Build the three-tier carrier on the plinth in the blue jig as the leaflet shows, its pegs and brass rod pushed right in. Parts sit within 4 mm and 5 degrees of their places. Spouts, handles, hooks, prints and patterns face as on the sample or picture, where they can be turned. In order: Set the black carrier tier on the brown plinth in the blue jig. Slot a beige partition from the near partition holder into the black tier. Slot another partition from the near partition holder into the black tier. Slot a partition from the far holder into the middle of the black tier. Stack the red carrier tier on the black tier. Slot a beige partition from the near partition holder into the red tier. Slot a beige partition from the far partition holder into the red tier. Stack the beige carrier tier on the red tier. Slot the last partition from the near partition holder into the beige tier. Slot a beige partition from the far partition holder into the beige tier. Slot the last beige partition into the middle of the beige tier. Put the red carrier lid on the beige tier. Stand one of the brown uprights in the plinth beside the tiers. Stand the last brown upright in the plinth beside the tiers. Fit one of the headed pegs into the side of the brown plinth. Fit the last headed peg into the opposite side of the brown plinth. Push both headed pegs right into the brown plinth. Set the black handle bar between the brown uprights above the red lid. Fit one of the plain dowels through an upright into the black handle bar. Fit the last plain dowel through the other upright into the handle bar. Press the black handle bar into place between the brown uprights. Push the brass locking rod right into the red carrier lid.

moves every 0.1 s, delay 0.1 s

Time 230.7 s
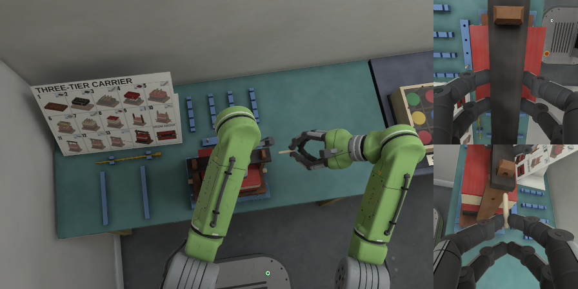C575 R549735309431570516487465593001t518492647i518510647m482507646r482496646e575720229 L506736303499600501514501401028t518523646i518478646m482478646r482523645e484694231

Li502533485m502533485r502468486
hold
hold
L500506498
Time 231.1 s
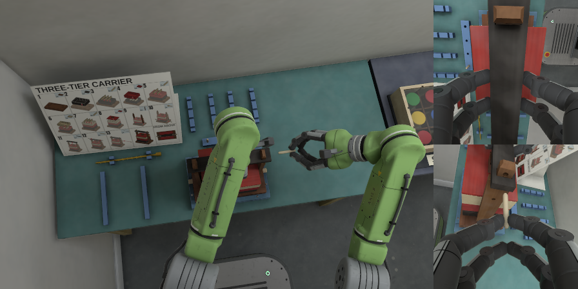C575 R549735309431570516487465593001t518492647i518510647m482507646r482496646e575720229 L506736303500600501514501401028t518523645i518478646m482478646r482523645e484695231

L500503498
L500501498
L500499498t501482493i500526489m500526489r500475490
L500499498t500494498i500509497m500509497r500491497
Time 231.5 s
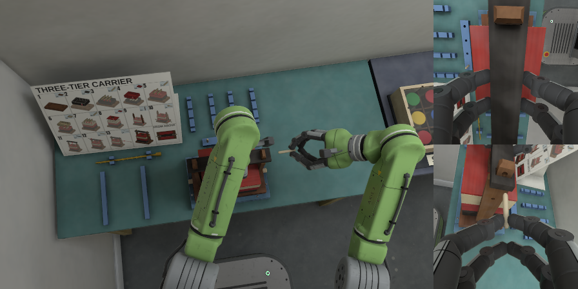C575 R549735309431570516487466593001t518492647i518510647m482507646r482496646e575720229 L506736303500600500514501401028t518523645i518478646m482478646r482523646e484694231

L500499498t500501500i500499500m500499500r500500501
Li500499500m500499500r500501500
Lt500502500i500499500m500499500r500501500
Lt500502500i500499500m500499500r500502500
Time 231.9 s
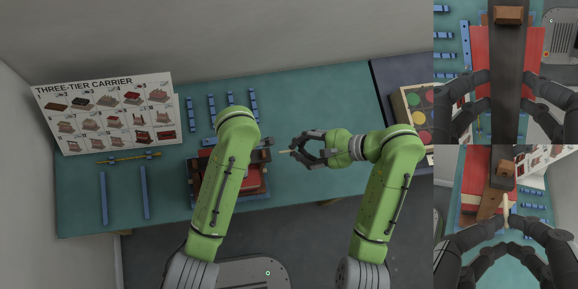C575 R549735309431570516487466593001t518492647i518510647m482507646r482496646e575720229 L506736302500600500514500401033t518524646i518476646m482476646r482524646e484694231

Lt500506500i500494500m500494500r500506500
Lt500506500i500491500m500491500r500507500
Lt500505501i500493500m500494500
Li500497500
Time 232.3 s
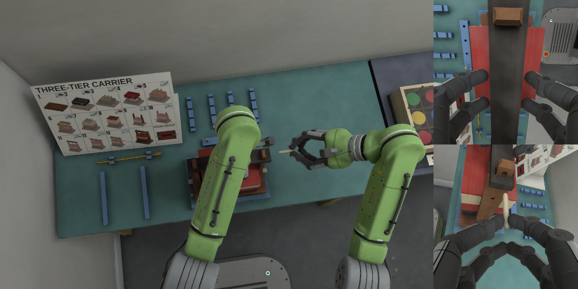C575 R549735309431570516487466593001t518492647i518510647m482507646r482496646e575720229 L506736302500600500514500401043t518530646i518471647m482471647r482529646e484694231

hold
hold
L496494499500499500500
L491488499500499499500
